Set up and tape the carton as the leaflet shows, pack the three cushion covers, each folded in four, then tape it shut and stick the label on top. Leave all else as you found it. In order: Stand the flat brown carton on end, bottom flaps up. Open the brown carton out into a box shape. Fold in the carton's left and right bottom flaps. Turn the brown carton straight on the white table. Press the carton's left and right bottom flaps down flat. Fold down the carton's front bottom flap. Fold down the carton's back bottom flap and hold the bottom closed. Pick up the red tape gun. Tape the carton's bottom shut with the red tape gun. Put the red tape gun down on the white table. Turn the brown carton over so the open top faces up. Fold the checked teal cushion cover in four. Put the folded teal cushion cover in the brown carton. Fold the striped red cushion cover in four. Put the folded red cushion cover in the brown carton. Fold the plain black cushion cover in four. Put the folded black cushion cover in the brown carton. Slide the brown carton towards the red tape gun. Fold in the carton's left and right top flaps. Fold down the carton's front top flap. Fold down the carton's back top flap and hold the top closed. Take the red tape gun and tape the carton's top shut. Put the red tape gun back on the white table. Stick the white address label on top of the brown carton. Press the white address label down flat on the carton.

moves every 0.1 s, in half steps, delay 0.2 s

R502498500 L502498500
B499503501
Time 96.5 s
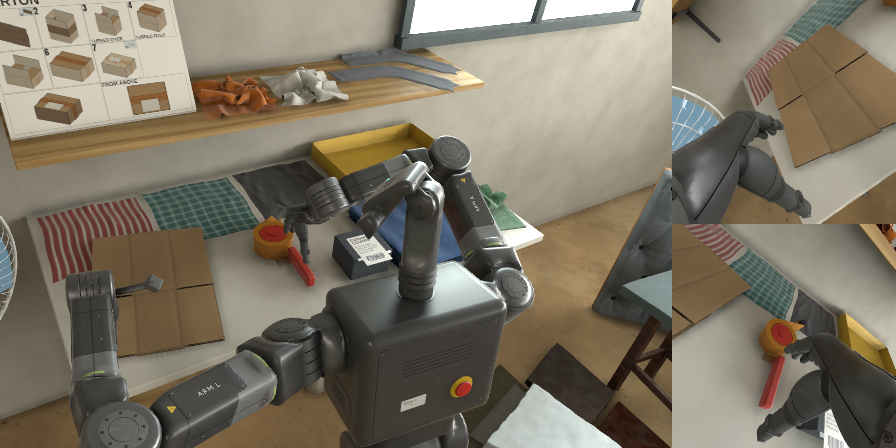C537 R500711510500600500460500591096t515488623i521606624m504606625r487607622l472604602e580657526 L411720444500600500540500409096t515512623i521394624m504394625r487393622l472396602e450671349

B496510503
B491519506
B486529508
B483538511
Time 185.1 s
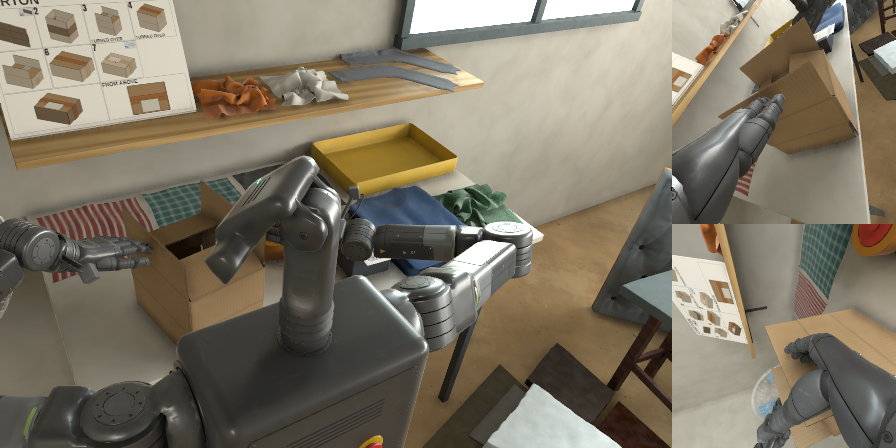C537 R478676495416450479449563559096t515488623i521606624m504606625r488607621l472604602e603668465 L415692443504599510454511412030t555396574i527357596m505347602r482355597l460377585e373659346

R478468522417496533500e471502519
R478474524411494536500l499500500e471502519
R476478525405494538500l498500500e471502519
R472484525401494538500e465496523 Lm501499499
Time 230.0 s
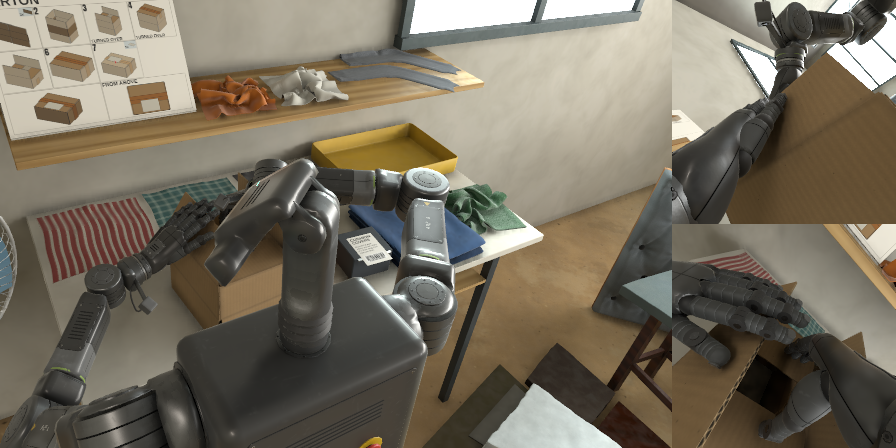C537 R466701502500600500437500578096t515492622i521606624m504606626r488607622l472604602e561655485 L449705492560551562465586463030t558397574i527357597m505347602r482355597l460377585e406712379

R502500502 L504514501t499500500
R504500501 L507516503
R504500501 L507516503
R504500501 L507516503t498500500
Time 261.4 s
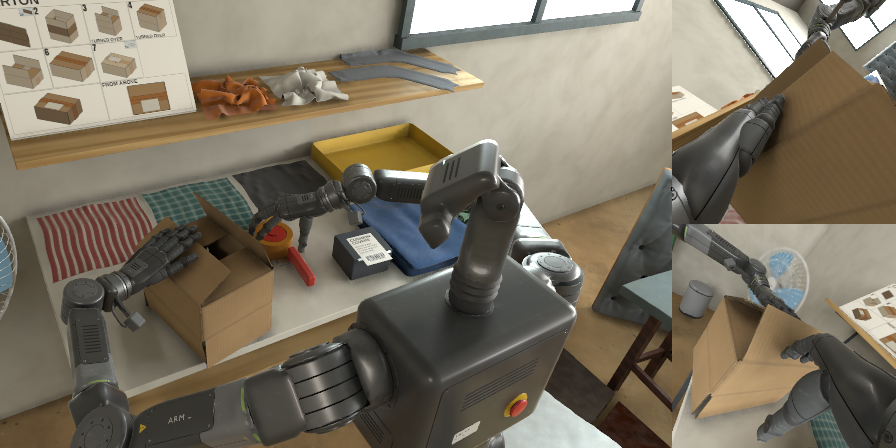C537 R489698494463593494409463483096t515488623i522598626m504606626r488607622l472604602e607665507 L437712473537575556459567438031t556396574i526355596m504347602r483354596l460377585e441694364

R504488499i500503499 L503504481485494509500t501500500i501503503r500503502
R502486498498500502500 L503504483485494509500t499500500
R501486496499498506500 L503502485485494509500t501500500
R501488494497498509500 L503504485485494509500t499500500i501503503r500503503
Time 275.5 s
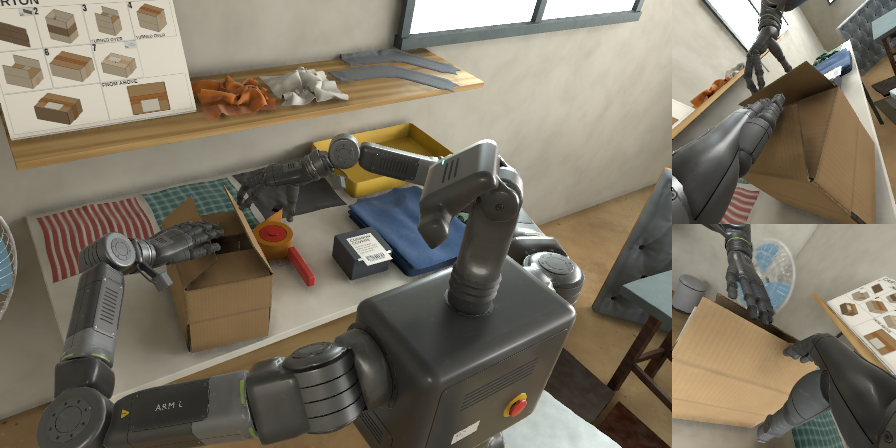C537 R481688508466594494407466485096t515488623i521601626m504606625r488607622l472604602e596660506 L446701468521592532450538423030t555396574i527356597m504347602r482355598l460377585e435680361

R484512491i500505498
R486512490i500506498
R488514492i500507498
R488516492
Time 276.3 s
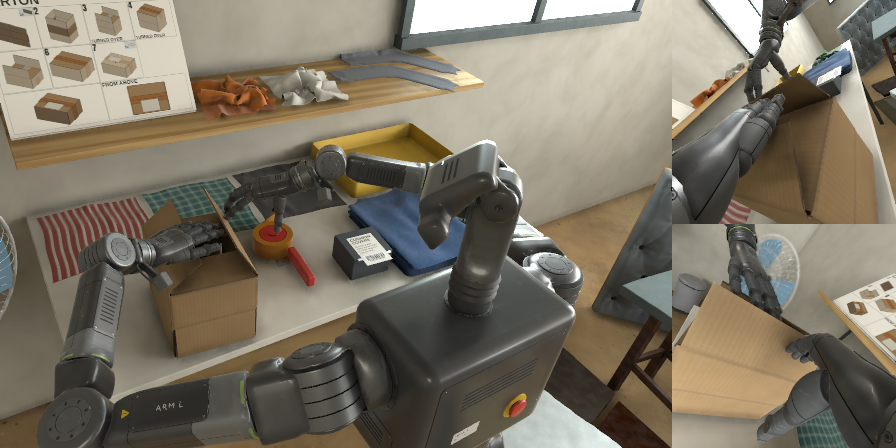C537 R474695505466594494407466485096t515488623i521609623m504606625r488607622l472604602e590662505 L446701468521592532450538422030t555396574i527356597m504347602r482355598l460377585e435680361

R493520493i501498501 Li501499499
R493524493502498498500i501498501 Lm501501501
R493528493
R493532493i502495502 Lm502500500
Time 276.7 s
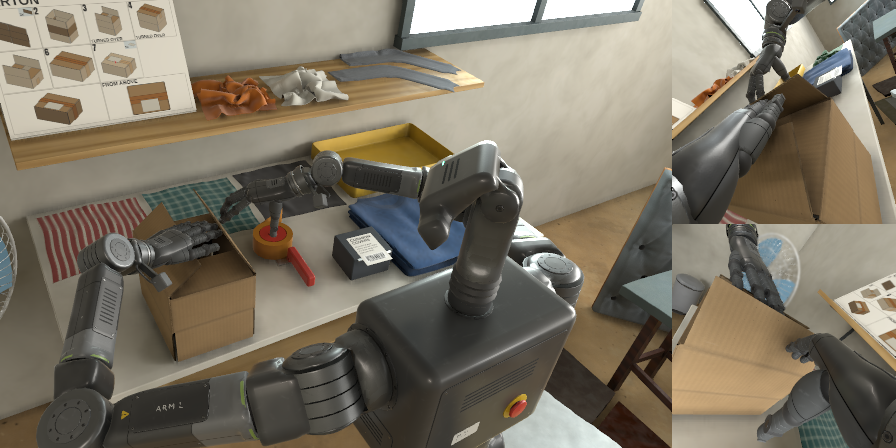C537 R472697504465593494408464486096t515488623i520610623m504606625r488607622l472604602e588664504 L446701468521592533450539422028t555396574i525358599m503348603r482355598l460377585e435680361

R494534491i503494502 Li503498497m503499499
R496534491i503494502 Lm503498499
R497524494 Li501500499
R501512496 Li499500500m501497497
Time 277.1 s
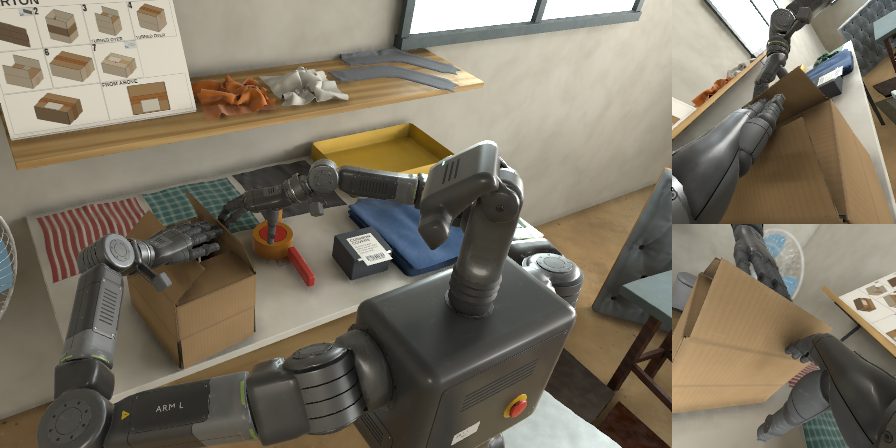C537 R470704504465594494408465485096t515488623i521603625m504606625r488607622l472604602e587668503 L446701468521592533450539422029t555396574i528356596m505349604r482355598l460377585e435680361

Ri502502500 Lm501497496
hold
Ri501502499 Lm500497496
Ri500502499
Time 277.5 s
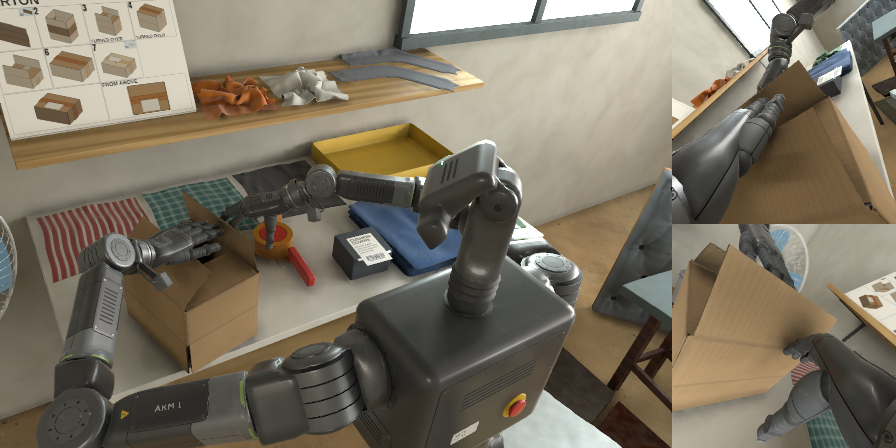C537 R470706503466594495407466485096t515488623i522604625m504606625r488607622l472604602e586668503 L446701468521592532450538422030t555396574i527356596m506347602r482355598l460377585e435680361

Ri500503499 Lm499498498
Lm499499499
Ri500505498 Lm498499500
Ri500504498
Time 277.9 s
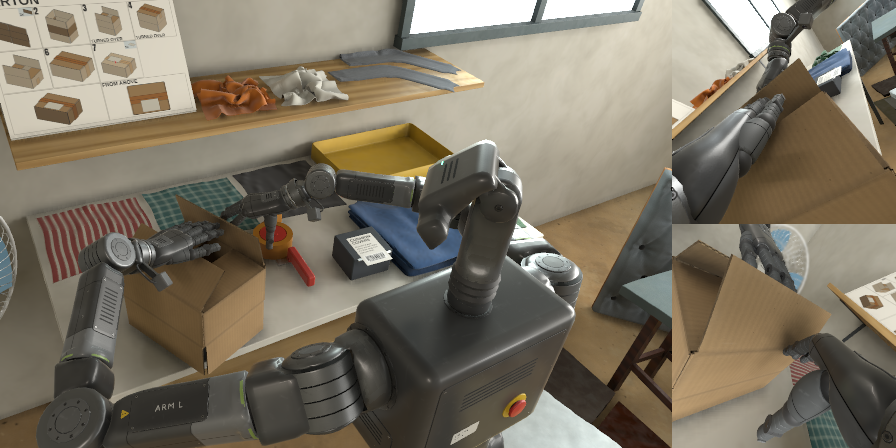C537 R470706503467594495407466485096t515488623i522604625m504606625r488607622l472604602e586668503 L446701468521592532450538422031t555396574i527356596m505345601r482355598l460377585e435680361

hold
Lm499498498
Ri500503499 L502496498
R505494503 L498488488498498500500m500499499
R507490507i500503499 L489480475498494500500
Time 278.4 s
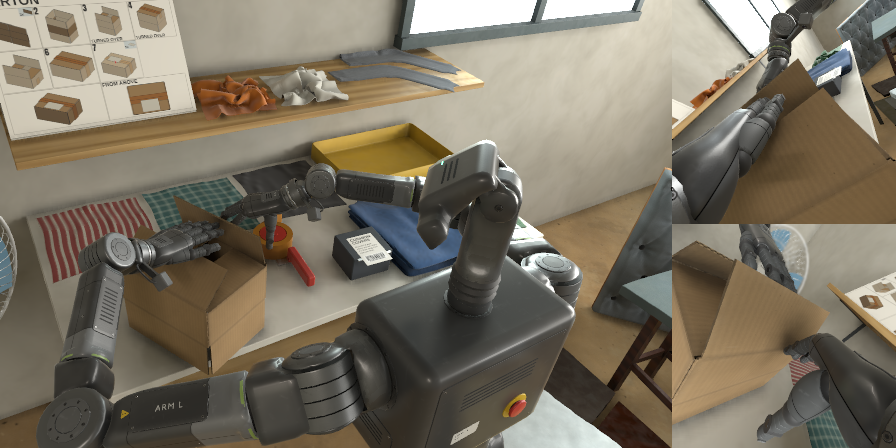C537 R470706503466594495407466485096t515488623i521604625m504606625r488607622l472604602e586668503 L446701468521592532450538423031t555396574i527356596m504345600r482355598l460377585e435680361

R512482512 L480470459498490502500
R515478514i499500500e509488503 L472468448496488503500
R515476516i500499500e509486503 L463474444494486503500
R515476518500498500500e507490503 L459484444494484501500
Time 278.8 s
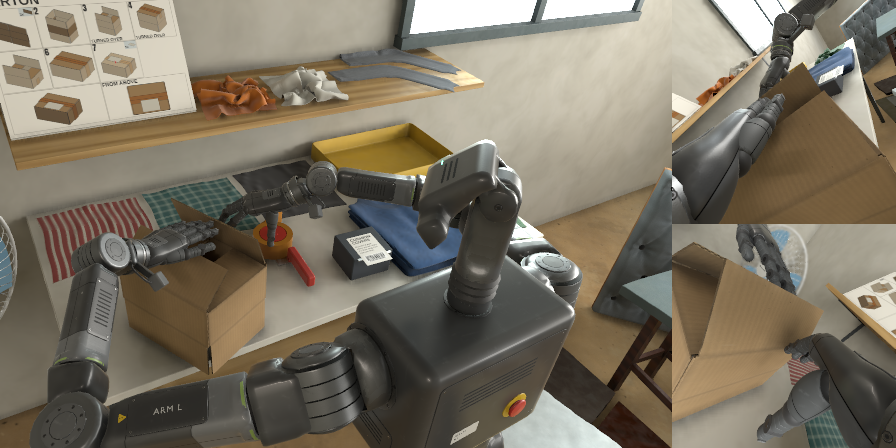C537 R471703505466594495407466485096t515488623i521606624m504606625r488607622l472604602e587667504 L443696462518593532454537420031t555396574i527356596m504344600r482355598l460377585e434675353

R515478518 L456492447492482501500
R513478518i500501500 L452494450492480503500
R513478516 L453494452492480503500
R515476516 L453498452491478504500
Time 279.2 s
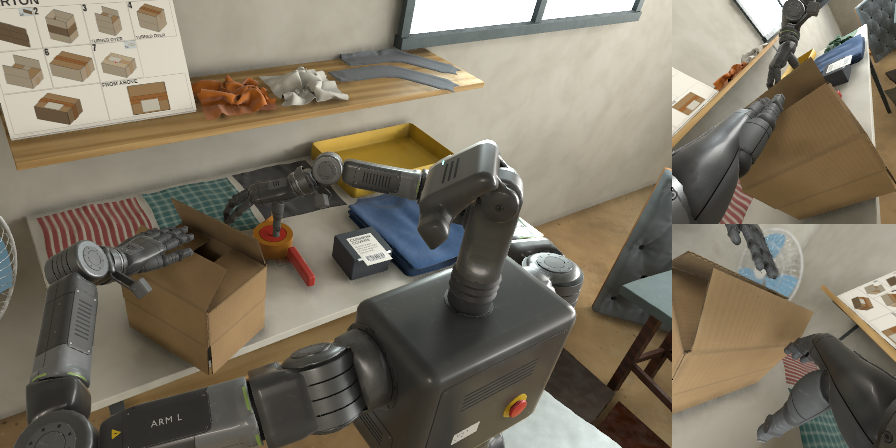C537 R474699508467594494407466484096t515488623i521605624m504606625r488607622l472604602e589665504 L434694451514594530462533413031t555396574i527356596m504344600r482355598l460377585e435670344

R517476515 L453508456489478504500
R515474518 L456522459489476504500
R513476518500498500500 L462540468490478502500
R513480516 L471552475490480502500
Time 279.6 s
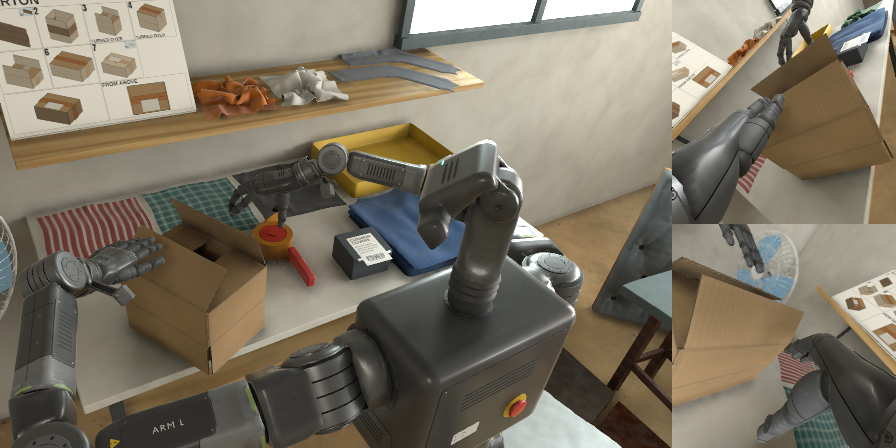C537 R477694512466594494407466484096t515488623i521606624m504606625r488607622l472604602e591663505 L422695440506597524478525406031t555396574i527356596m504344600r482355598l460377585e438661334

R515480514 L481562483490482502500
R515476516 L491566494492482501500
R515476516 L506566509494484501500
R515478516 L514560520494486501500
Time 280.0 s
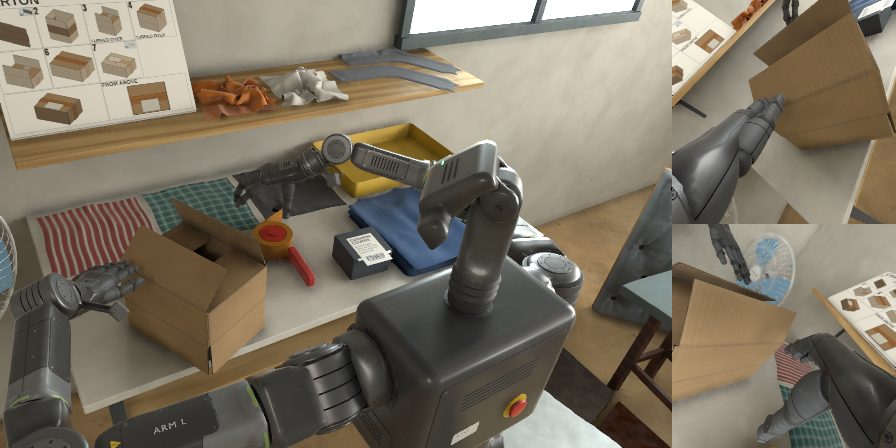C537 R479690516467594494407466483096t515488623i521606624m504606625r488607622l472604602e592662505 L415707436502598518492518402031t555396574i527356596m504344599r482355598l460377585e439661332

R512482512 L516546521496490501500
R507488507 L515528518498494502500
L510512510
R504496499
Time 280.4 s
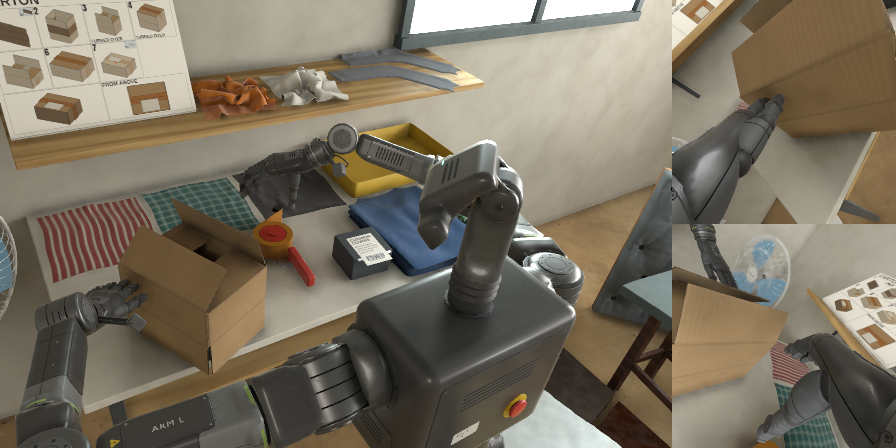C537 R481686519467594494407466483096t515488623i521606624m504606625r488607622l472604602e593661506 L417719439501599515501515401031t555396574i527356596m504344599r482355598l460377585e438665335

L502496500500500500500
hold
L504496501
L505498507
L505498515500502500500
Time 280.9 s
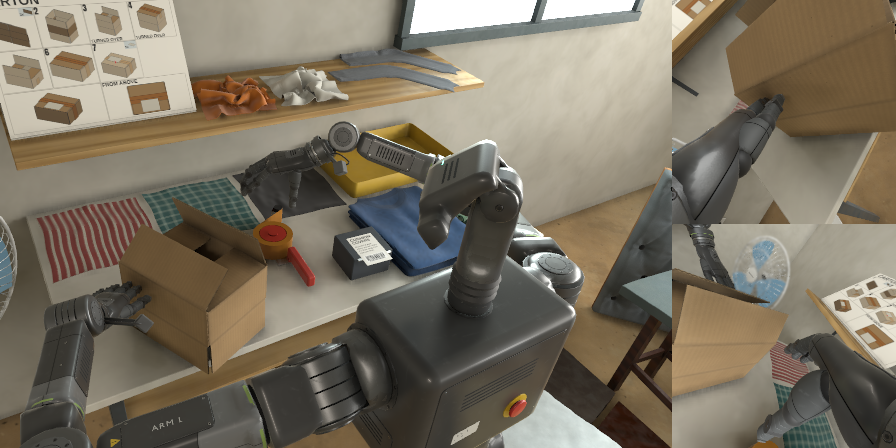C537 R482686519467594494407466483096t515488623i521606624m504606625r488607622l472604602e593661506 L418721440500599514501514401031t555396574i527356597m504344599r482355598l460377585e438666336

L498496525500508500500e492516526
L491496530500514500500
L487498531500516500500
L489500530500516500500
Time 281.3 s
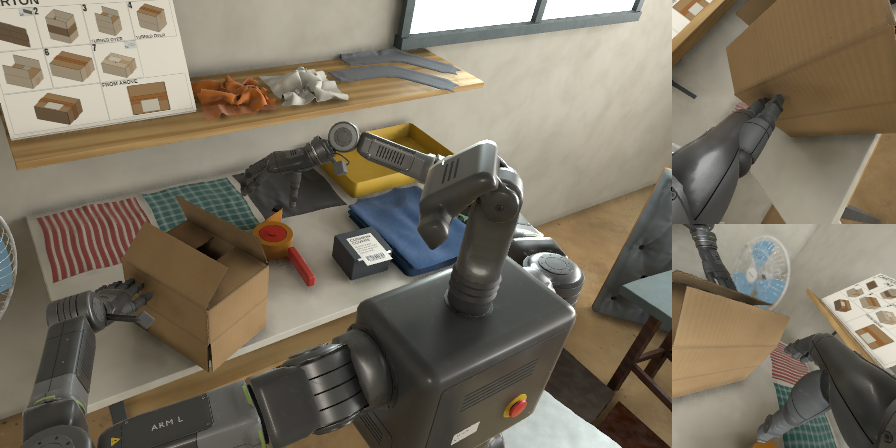C537 R482686519467594494407466483096t515488623i521606624m504606625r488607622l472604602e593661506 L417720444501599515498515401031t555396574i527356597m504344599r482355598l460377585e436670341

L490496532500516502500
L492496534500516502500
L494496536500516500500
L494496536500516500500
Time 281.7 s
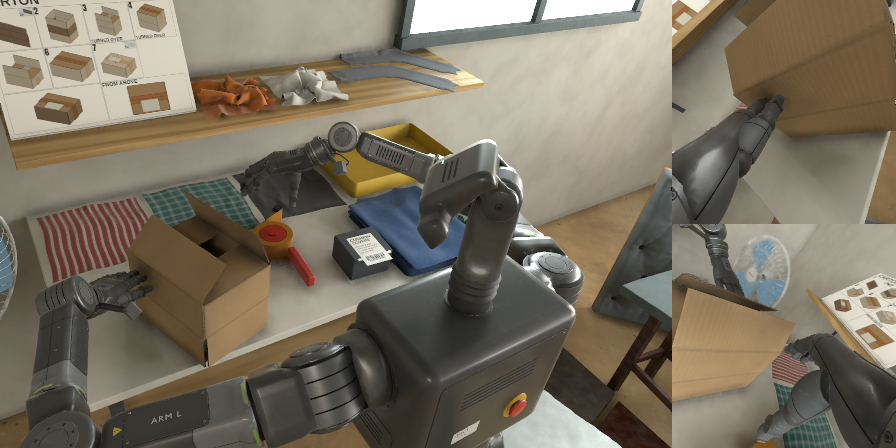C537 R481686519467594494407466483096t515488623i521606624m504606625r488607622l472604602e593661506 L415721450503599514487514402031t555396574i527356597m504344599r482355598l460377585e435674348

L494496536500516502500
L496496533500516502500
L498496533500516500500
L498498535500514500500
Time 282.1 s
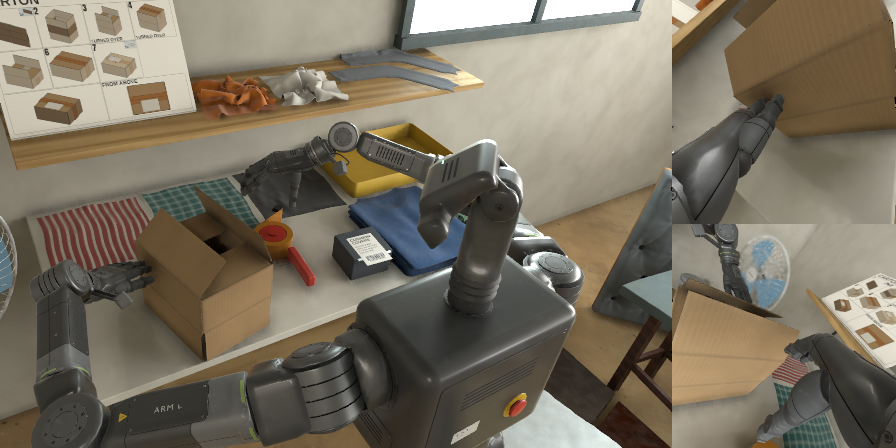C537 R482686519467594494407466483096t515488623i521606624m504606625r488607622l472604602e593661506 L413721459504599514474514405031t555396574i527356597m504344599r482355598l460377585e435680361

L501498536500514500500
L501498536500516500500
L502496534500516502500
L502496534500516502500m501501501
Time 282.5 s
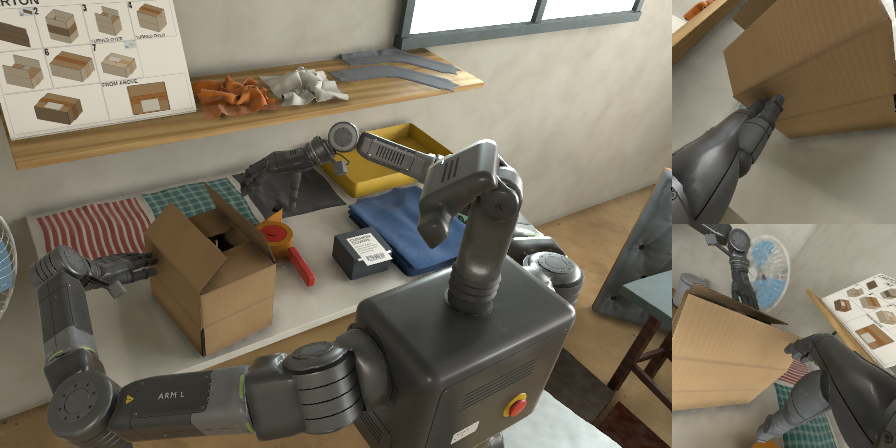C537 R482686519467594494407466483096t515488623i521606624m504606625r488607622l472604602e593661506 L412721466507599513463515408031t555396574i527356597m504344600r482355598l460377585e435681374

L502496534500514500500m501500500
L504498534500514500500m501501500
L505498528500512502500m500502501
L506496519500508502500m500501501
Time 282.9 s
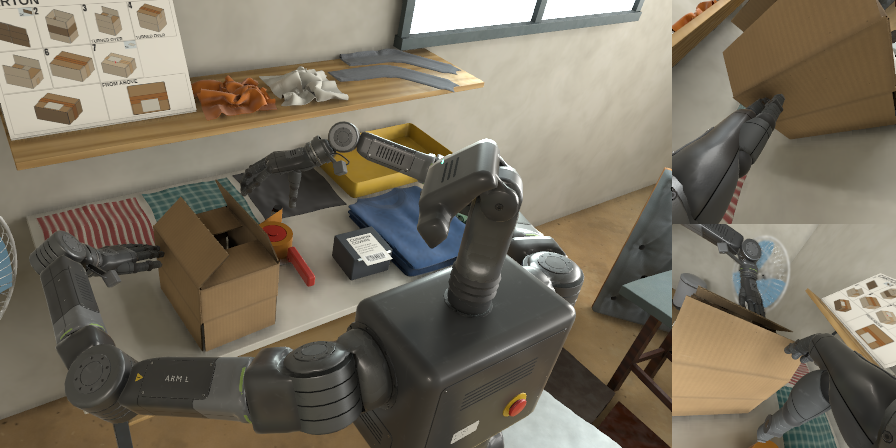C537 R482686519467594494407466483096t515488623i521606624m504606625r488607622l472604602e593661506 L412721474508599513453515413031t555396574i527356597m504345600r482355598l460377585e437680386

Lm500501501
L502496502m500500501
hold
hold
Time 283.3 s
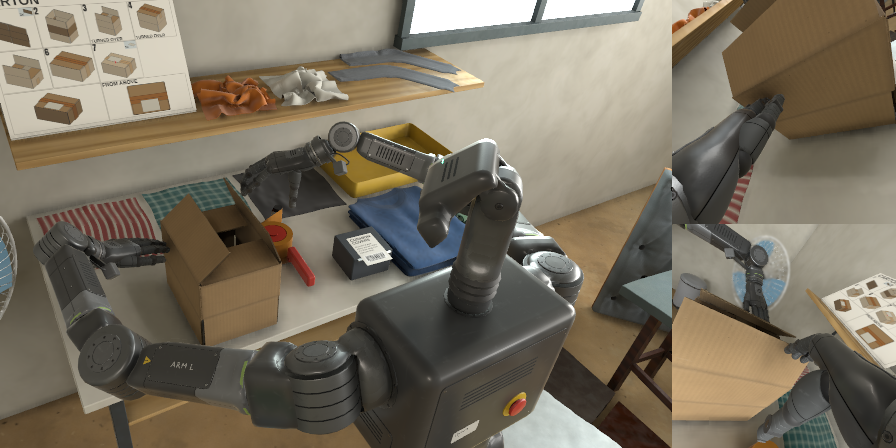C537 R482686519467594494407466483096t515488623i521606624m504606625r488607622l472604602e593661506 L413721478508599512449515415030t555396574i527356597m504347602r482355598l460377585e438680390

R497498509500494500500
R491498516500488500500
R487500519500486500500
R487502517500486500500
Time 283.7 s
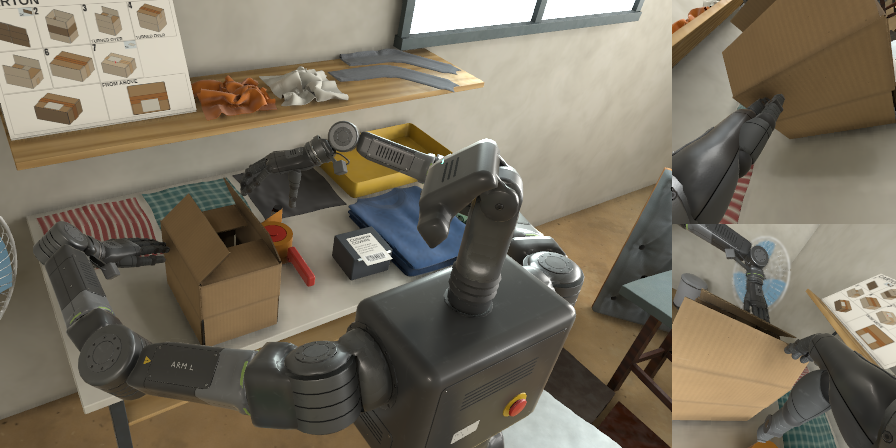C537 R481686520467594494408466482096t515488623i521606624m504606625r488607622l472604602e592661505 L413721478508599512449515415030t555396574i527356597m504346602r482355598l460377585e438680390

R486502513500488500500
R485504507500490500500
R484506501500494502500
R485508495500496502500
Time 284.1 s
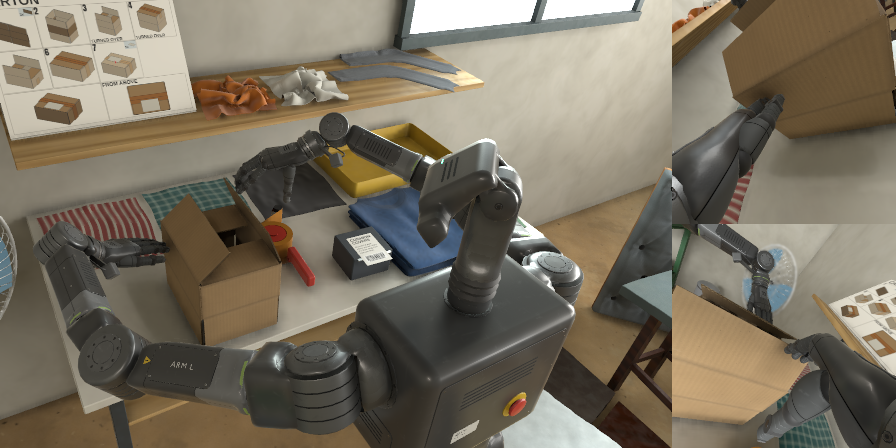C537 R477687524468594490410466472096t515488623i521606624m504606625r488607622l472604602e580661502 L413721478508599512449515415030t555396574i527356597m504346602r482355598l460377585e438680390

R486510490
R488510488
R488512488
R488512488
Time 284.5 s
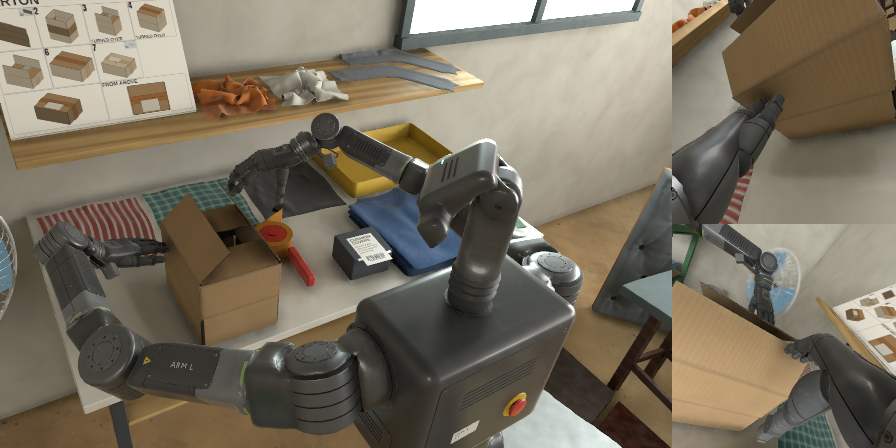C537 R474689523467594489411465469096t515488623i521606624m504606625r488607622l472604602e576662501 L413721478508599512449515415030t555396574i527356597m504346602r482355598l460377585e438680390

R488514490
R488514490
R488516490
R490518490e487500494
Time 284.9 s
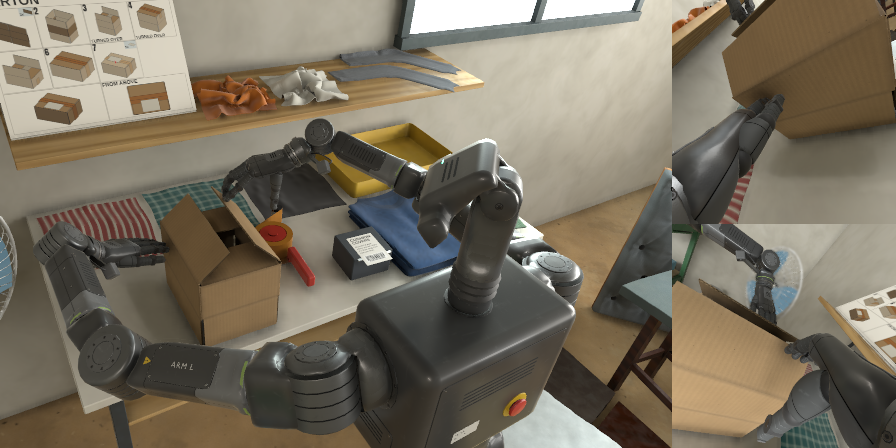C537 R471691521467594489411465469096t515488623i521606624m504606625r488607622l472604602e574663499 L412721478508599512449515415030t555396574i527356597m504346602r482355598l460377585e438680390

R492520491m500501501
R493518493
R497514494 Li501500500
L504496499500502500500
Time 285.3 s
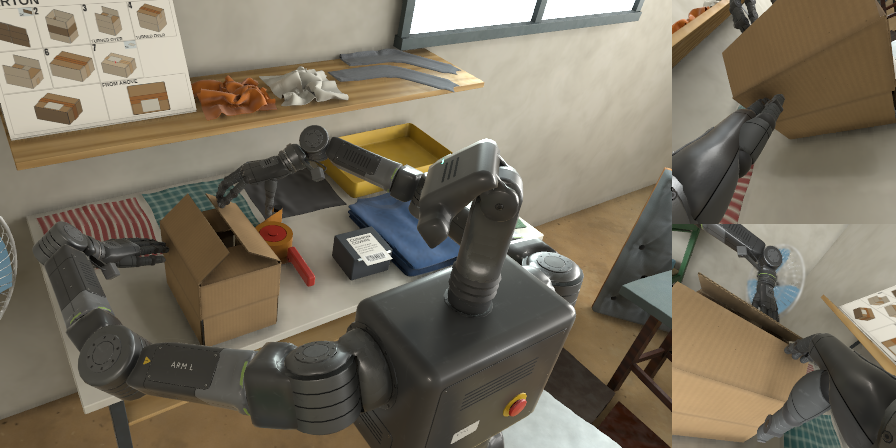C537 R468695519467594489412465469096t515488623i521606624m504606625r488607622l472604602e572665498 L412721477508599512449515415030t555396574i526357597m504347602r482355598l460377585e438680390

hold
Lm500501501
R502502498 L504498499
R499508496m500501500 Li501499499m501501500
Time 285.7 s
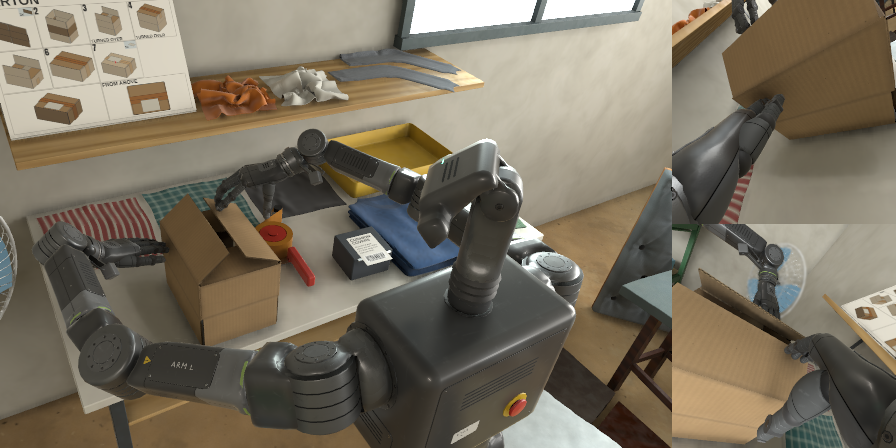C537 R467696519467594489412465469096t515488623i521606624m504606625r488607622l472604602e572665498 L413721477508599512449515416029t555396574i526357597m504347603r482355598l460377585e438679391

R497516494 Lm500499498
R495522495 Li502499498m500499498
R497524494m500501500 Lm500499499
R499524494
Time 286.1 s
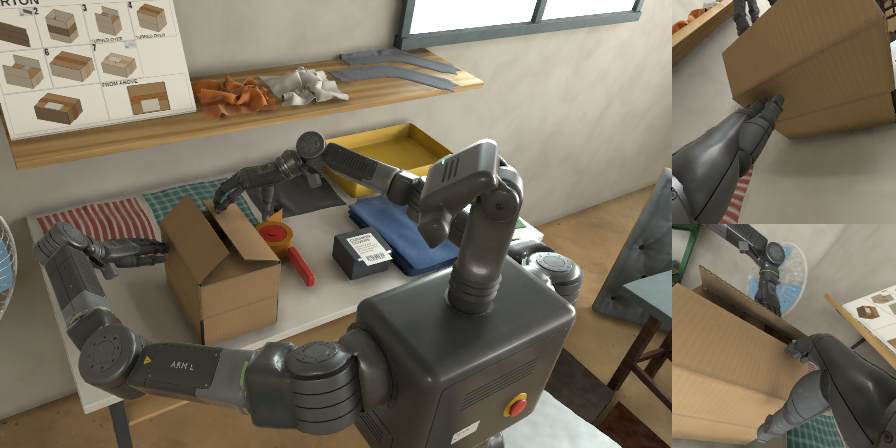C537 R466699518467594489412465469096t515488623i521606624m504606625r488607622l472604602e571667497 L413721477509599512449515416029t555396574i526357597m504347602r482355598l460377585e438680391

R499524496 Li502500499
R500524498 Li502499499
R502522498
R504516497
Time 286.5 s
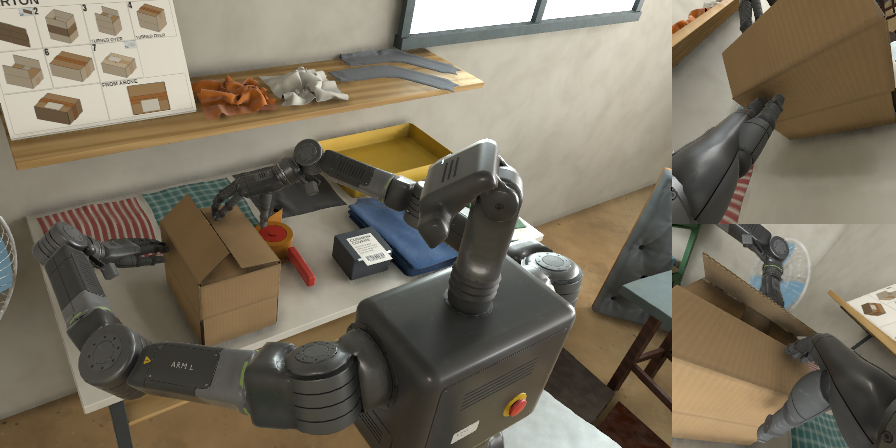C537 R465704518467594489412465469096t515488623i521606624m504607625r488607622l472604602e570669496 L413721477509599513449515416029t555396574i527357597m504347602r482355598l460377585e438680391

hold
Rm500499501 Li502500500
hold
Rm500498501 L504494499
Ri500499500m500497501 L503484491500494500500
